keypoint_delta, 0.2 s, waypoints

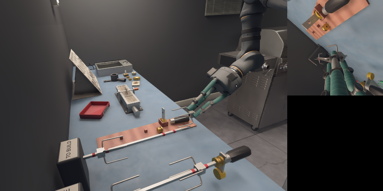R 172 325 546, -78 56 -29, 52 83 19, 23. Base. Camera 448, -2 42 91, 100 5 0

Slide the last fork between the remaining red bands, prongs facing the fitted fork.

R507501481512521505488482497
